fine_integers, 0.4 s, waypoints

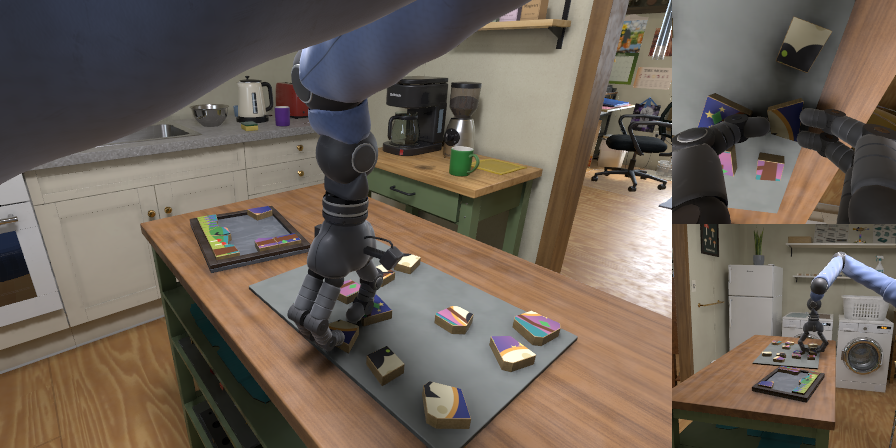R 586 -213 24, -2 0 -100, -99 -16 2, 33, tips 0 -28 158, 15 28 160, -15 27 160. Base. Camera 259 -584 403, 60 70 -39, 76 -65 0
58586,-21344,2368,23768,-20295,-253,3330,0,-2822,15827,1517,2769,15985,-1517,2747,15951,0,0,0

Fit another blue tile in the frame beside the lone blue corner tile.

58563,-21371,2904,23770,-20296,-250,1842,0,-2476,15669,1517,2366,15867,-1517,2347,15851,11,77,6
